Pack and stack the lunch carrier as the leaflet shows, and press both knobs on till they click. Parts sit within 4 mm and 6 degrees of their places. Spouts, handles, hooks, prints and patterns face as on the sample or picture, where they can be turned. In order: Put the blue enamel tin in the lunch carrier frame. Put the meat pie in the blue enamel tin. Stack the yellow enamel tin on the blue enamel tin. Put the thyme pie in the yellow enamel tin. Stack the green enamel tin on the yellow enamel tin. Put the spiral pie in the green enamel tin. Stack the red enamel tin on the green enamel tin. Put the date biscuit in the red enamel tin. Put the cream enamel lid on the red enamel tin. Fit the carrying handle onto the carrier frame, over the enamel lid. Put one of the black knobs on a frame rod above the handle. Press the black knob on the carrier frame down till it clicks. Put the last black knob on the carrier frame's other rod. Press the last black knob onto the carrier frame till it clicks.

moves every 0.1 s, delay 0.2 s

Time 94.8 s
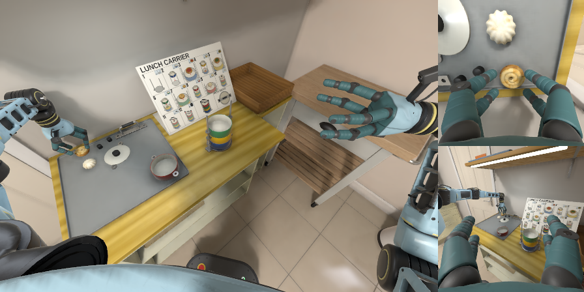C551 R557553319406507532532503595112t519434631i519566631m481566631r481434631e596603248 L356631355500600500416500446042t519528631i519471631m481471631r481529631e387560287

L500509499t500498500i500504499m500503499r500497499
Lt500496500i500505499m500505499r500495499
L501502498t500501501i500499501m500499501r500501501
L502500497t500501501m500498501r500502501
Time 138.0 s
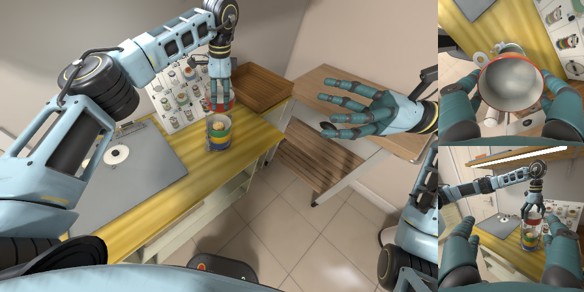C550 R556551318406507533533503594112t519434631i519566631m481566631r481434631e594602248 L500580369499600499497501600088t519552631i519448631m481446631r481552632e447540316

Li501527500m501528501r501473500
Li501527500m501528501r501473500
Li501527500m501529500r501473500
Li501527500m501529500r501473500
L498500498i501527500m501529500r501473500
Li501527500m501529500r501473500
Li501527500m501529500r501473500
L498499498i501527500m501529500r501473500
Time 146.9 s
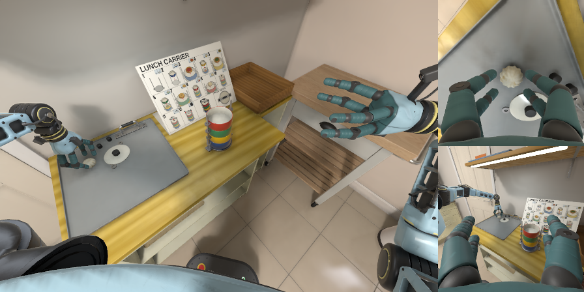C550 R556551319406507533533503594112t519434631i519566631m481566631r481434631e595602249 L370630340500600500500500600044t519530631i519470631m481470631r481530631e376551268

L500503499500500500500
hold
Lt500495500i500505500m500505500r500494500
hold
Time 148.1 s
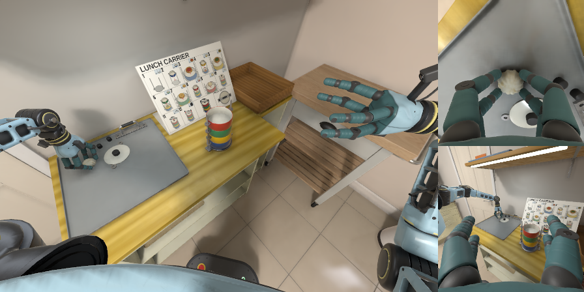C551 R557553319406507532532503595112t519434631i519566631m481566631r481434631e596603249 L370635340500600500501500600027t519520631i519477631m481476631r481522632e377553268

Lt500499499r500492498
Li500506499m500507499r500493498
Lm500506499
hold
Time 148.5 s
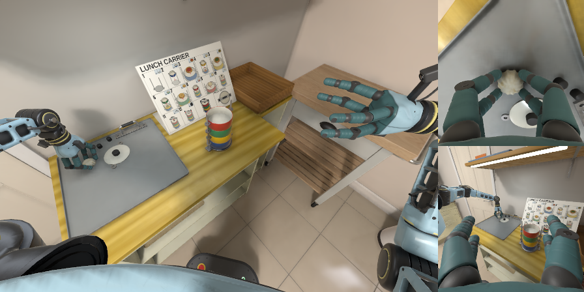C550 R556551319406507533533503594112t519434631i519566631m481566631r481434631e595602248 L370634340500600500501500600025t519519631i519478631m481477631r481521631e376552269

hold
L501495499
L503490500
L512480506
L523473513
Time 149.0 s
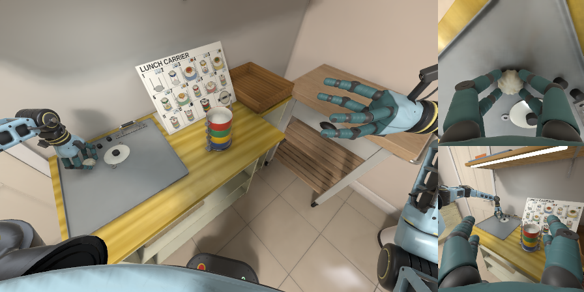C550 R556551319406507533533503594112t519434631i519566631m481566631r481434631e595602248 L370634340500600500501500600025t519519631i519478631m481477631r481521632e376552269

L538469523
L551470531t500497499
Re500500499 L560472536e513503534
L564473539
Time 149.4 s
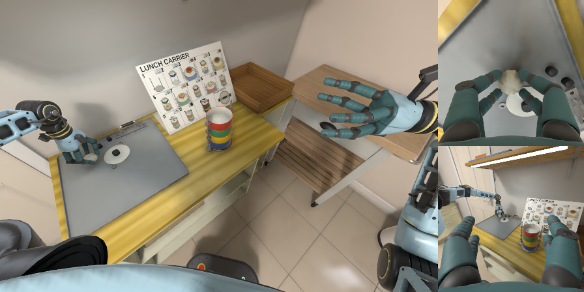C551 R557553319406507532532503595112t519434631i519566631m481566631r481434631e596603249 L375629343500600500501500600025t519519631i519478631m481477631r481521632e377553269

L565473540i500506499m500507499
L565472540r500492498
L566472540500501500500
L566473539i500507498m500507498
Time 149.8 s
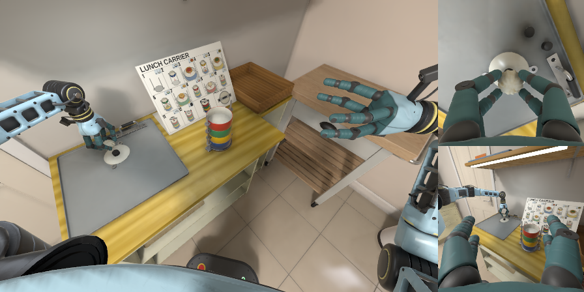C551 R557553319406507532532503595112t519434631i519566631m481566631r481434631e596603249 L393621354500600500501500600025t519519631i519478631m481477631r481521632e381554279

L567474537
L567474535
L568474530
L569474525
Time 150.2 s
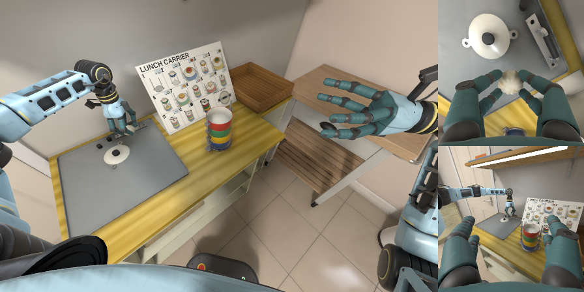C551 R557553319406507532532503595112t519434631i519566631m481566631r481434631e596603249 L413613366500600499501501600025t519519631i519478631m481477631r481522632e391554293

L571474518
L572474512e542489529
L574475505
L575476499
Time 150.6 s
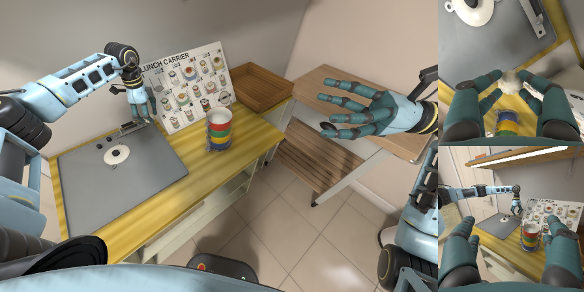C552 R557553319406507532532503595112t519434631i519566631m481566631r481434631e596603248 L434606375500600499501501600025t519519631i519478631m481478631r481522632e403553304

L576476494
L576476491
L576476489500501500500
L576476488
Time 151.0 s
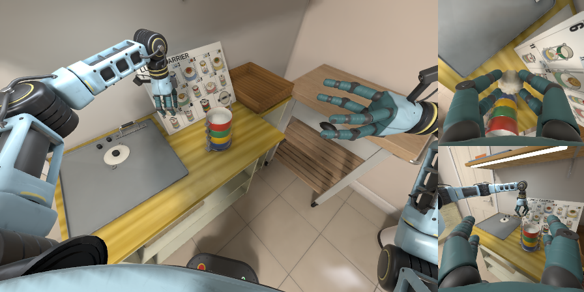C552 R557553318406507532532503595112t519434631i519566631m481566631r481434631e595603248 L456599376500600500501500600025t519519631i519478631m481478631r481522632e415550311

L576476488
L574478488
L566480489
L556483490
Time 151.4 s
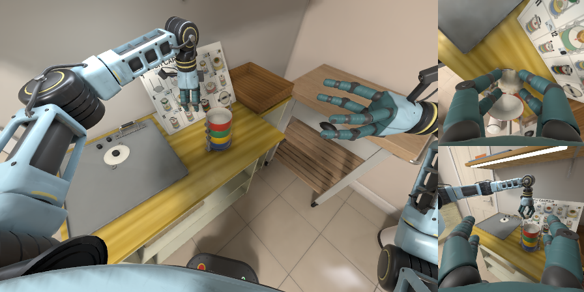C552 R557553318406507532532503595112t519434631i519566631m481566631r481434631e595603248 L479592373499600499502501600025t519519631i519478631m481478631r481522632e430547315

L541487492
L528490494
L515494496
hold
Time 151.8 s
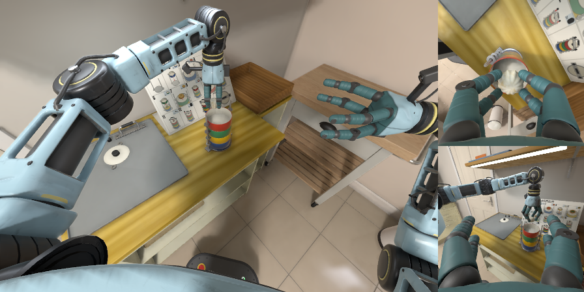C552 R557553318406507532532503595112t519434631i519566631m481566631r481434631e595603248 L497586370499600499502501600025t519519631i519478631m481478631r481522632e444544316

hold
hold
hold
hold
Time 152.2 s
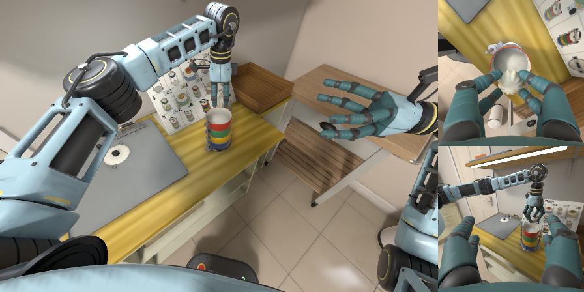C552 R557553318406507532532503595112t519434631i519566631m481566631r481434631e595603248 L501585370500600499502501600025t519519631i519478631m481478631r481522632e448543316

hold
L498500499
L497500499
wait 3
L498504498
L497510497500501499500
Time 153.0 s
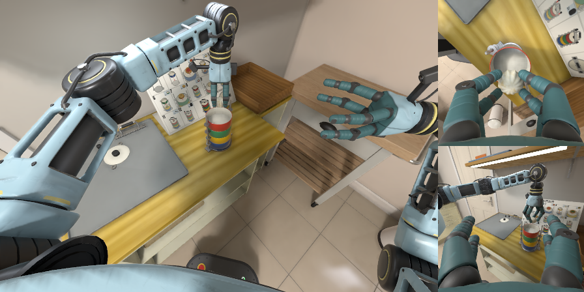C552 R557553318406507532532503595112t519434631i519566631m481566631r481434631e595603248 L501585370500600500502500600025t519519631i519478631m481478631r481522632e448543316

L496524497
L495536498501501499500
L496544498
L497545498
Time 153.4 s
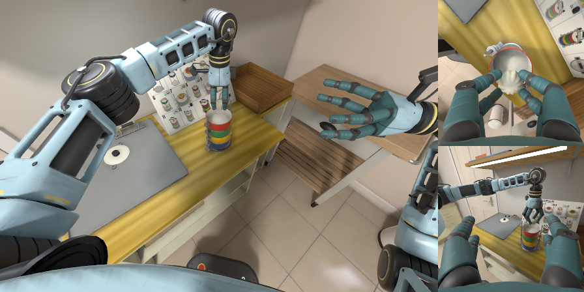C551 R557553318406507532532503595112t519434631i519566631m481566631r481434631e595603248 L501589369500600500503500600025t519519631i519478631m481478631r481522632e446544316

L498536498
L499526498t500498500i500505499m500505499r500494499
Lt500499500i500502500m500502500r500498500
Lt500501500i500499500m500499500r500501500
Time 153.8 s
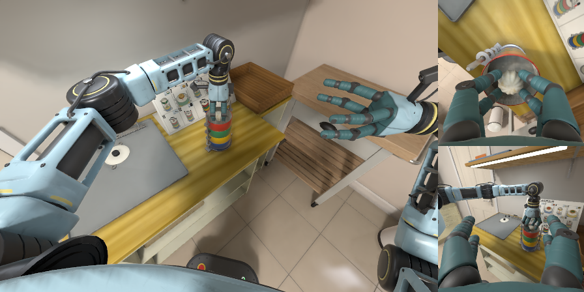C552 R557553318406507532532503595112t519434631i519566631m481566631r481434631e595603248 L500602369500600500503500600025t519519631i519478631m481478631r481522632e444550316

Lt500503500i500497500m500497500r500503500
Lt500504500i500496500m500496500r500504500
L499499499
Lt500503500i500499500m500499500
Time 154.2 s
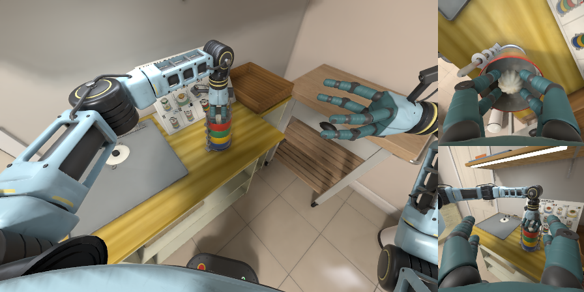C552 R557553318406507532532503595112t519434631i519566631m481566631r481434631e595603248 L500604369501600500503500600029t519521631i519476631m481475631r481524632e443552317

hold
Lt500501500r500502500
L499498499r500501499
Lr500501499
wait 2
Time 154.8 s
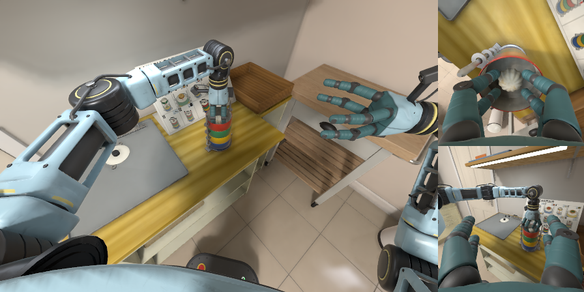C552 R557553318406507532532503595112t519434631i519566631m481566631r481434631e595603248 L500604369501600500503500600034t519525631i519475631m481474632r481526632e443552317

Lr500499500
Lt500501500
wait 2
L499495498
L499489498
L499476499
L498465499t500502500i500497500m500498500r500502500
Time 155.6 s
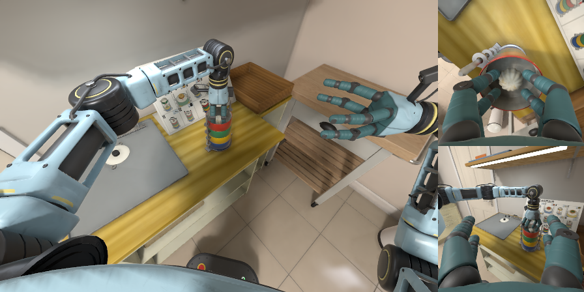C552 R557553318406507532532503595112t519434631i519566631m481566631r481434631e595603248 L500603369501600500503500600035t519526631i519475631m481474632r481526631e443552317

L494455498501501501500
L487452497501503502500t500502500
L477458495504508504500
L466469493506513506500
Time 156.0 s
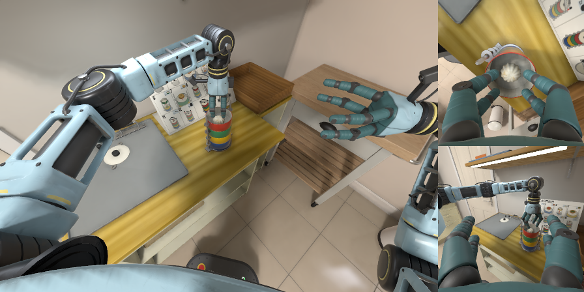C552 R557553318406507532532503595112t519434631i519566631m481566631r481434631e595603248 L499593369500600501504499600039t519527631i519473631m481472632r481527631e443548316

L456484490508517508500
L447495489510520509500
L443503488510522510500
L440506488511523510500
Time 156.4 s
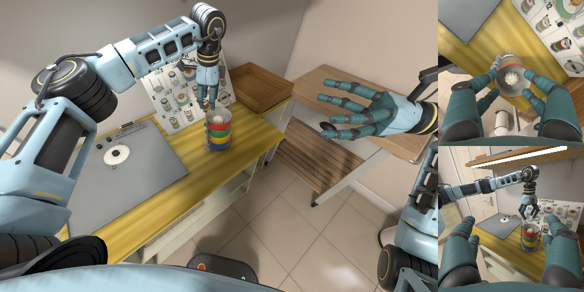C551 R557553318406507532532503595112t519434631i519566631m481566631r481434631e595603248 L490584368495600508517493598040t519528631i519472631m481472632r481528631e435543316

L440508488511523510500
L439508487511523510500
L440509487510523511500
L440511487510522511500
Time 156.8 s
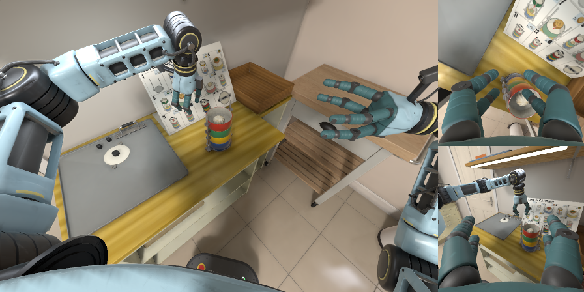C552 R557553318406507532532503595112t519434631i519566631m481566631r481434631e595603248 L472586365489597522540484590040t519528631i519472631m481472632r481528631e417544311

L441513488511522511500
L442516488511522511500
L444519488511523511500
L445522488511523511500
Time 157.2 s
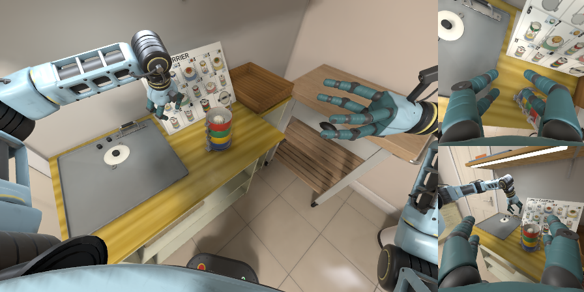C551 R557553319406507532532503595112t519434631i519566631m481566631r481434631e595603248 L454589362485592536562480576040t519528631i519472631m481472632r481528631e400546302

L446524488511523510500
L446526489511523510500
L447528489511522510500
L447530488511522511500
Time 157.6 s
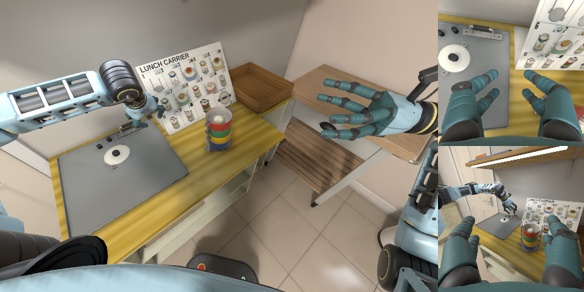C551 R557553319406507532532503595112t519434631i519566631m481566631r481434631e596603248 L437596360486585550580480556040t519528631i519472631m481472632r481528631e386550287

L447531488511522511500
L447531488511523511500e485503438
Re501501502 L448531489512523510500e489503441
L448531489512523510500
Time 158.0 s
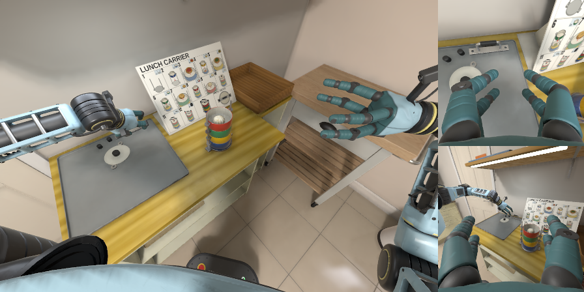C551 R557553319406507532532503595112t519434631i519566631m481566631r481434631e596603249 L421605358491577563593484534040t519528631i519472631m481472632r481528631e377552268

L449532489512523510500
L450532489511522510500
L456532489510520509500
L464531491508516507500
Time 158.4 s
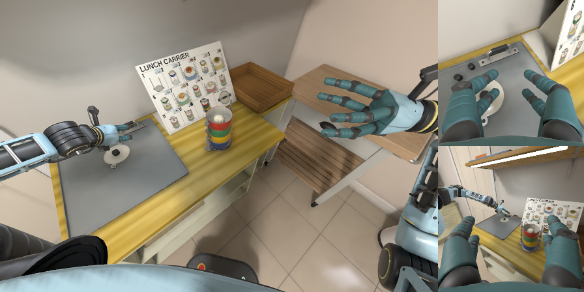C550 R556551319406507533533503594112t519434631i519566631m481566631r481434631e595601249 L405613356500569573599492508040t519528631i519472631m481472632r481528631e373550253

L475527493506511505500
L485520495
L493512497
L497506498
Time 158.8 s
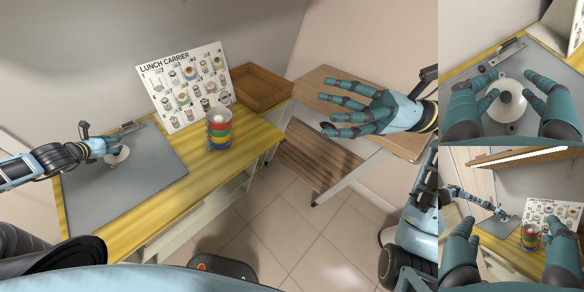C550 R556551319406507533533503594112t519434631i519566631m481566631r481434631e595601249 L395622354507562578600499491040t519528631i519472631m481472632r481528631e373549247

L499502498500501500500
hold
hold
hold
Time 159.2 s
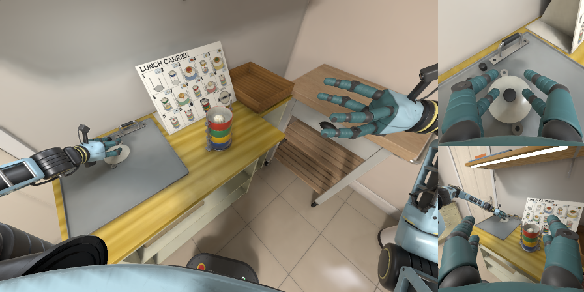C550 R556551319406507533533503594112t519434631i519566631m481566631r481434631e595601249 L393624354508562578599500490040t519528631i519472631m481472632r481528631e373551247

L501502500
L500505500
L500510501
L499514501
L500514500e501514502
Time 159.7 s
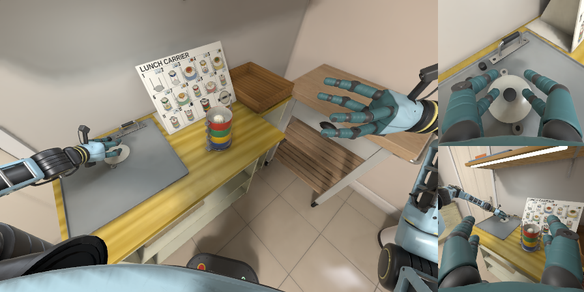C550 R556551319406507533533503594112t519434631i519566631m481566631r481434631e595601249 L393625354509562578599500489040t519528631i519472631m481472632r481528631e373551247

L500511500
hold
hold
hold
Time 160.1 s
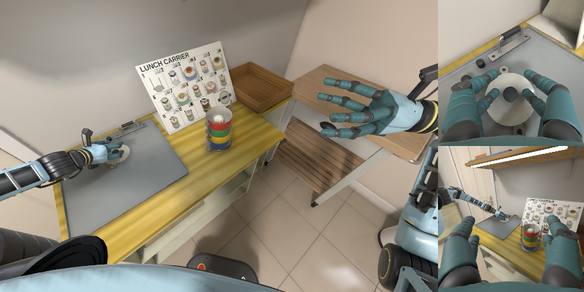C550 R556551319406507533533503594112t519434631i519566631m481566631r481434631e595601249 L393629354509562578599500489040t519528631i519472631m481472632r481528631e373554248

Lt500494500i500506500m500507500r500494500
Lt500488500i500512500m500512500r500488500
Lt500498499i500503499m500504499r500497499
Lt500494498i500510497m500510497r500490497
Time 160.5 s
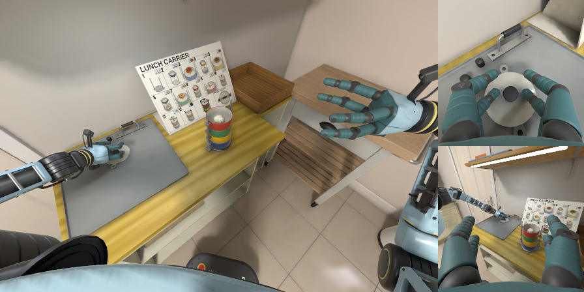C551 R557553319406507532532503595112t519434631i519566631m481566631r481434631e596603249 L393631354508562578599500490038t519527631i519473631m481473632r481527631e374557247

Lt500498500i500503499m500503499r500497499
Lt500493499i500510498m500510497r500490498
Lt500491497i500514495m500517494r500484495
Lt500489496i500516494m500520492r500481493
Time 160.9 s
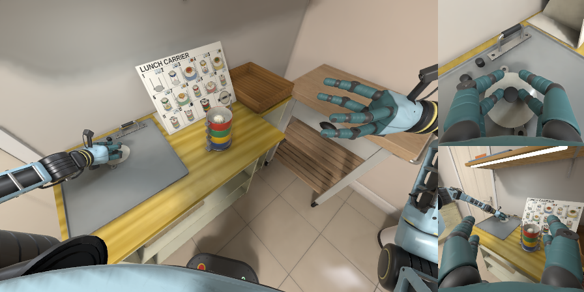C551 R557553319406507532532503595112t519434631i519566631m481566631r481434631e596603249 L393631354508562578599500490020t519519630i519483630m481481631r481520630e374557247

Lt500493497i500511495
Lt500497499i500505498
Lt500501501i500499501m500515495r500485495
Lt500507503i500490504m500505499r500495499
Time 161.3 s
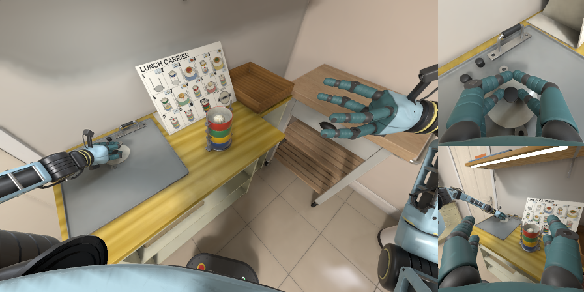C551 R557553319406507532532503595112t519434631i519566631m481566631r481434631e596603249 L393631354508562578599500490000t519509627i519496626m481482630r481518630e374557247

Lt500507503i500489504m500504499r500496499
Lt500502501i500498501m500511497r500490497
Lt500494497i500509496m500518493r500482493
Lt500492496i500512494m500520492r500481492
Li500509496
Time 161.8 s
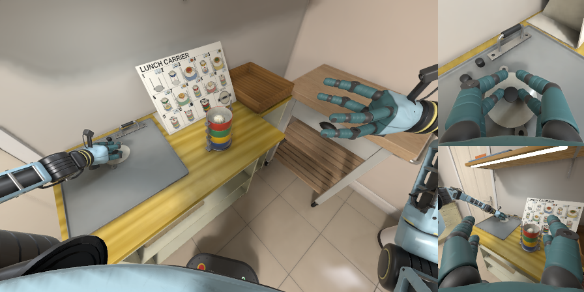C551 R557553319406507532532503595112t519434631i519566631m481566631r481434631e596603249 L393631354508562578599500490009t519514630i519489629m481482631r481519631e374557247

Lt500498499i500504498
Lt500504502i500494503m500510497r500490497
L501499498t500508503i500489504m500504499r500497499
L502499499
L502499499t500499500i500499500m500511496r500489496
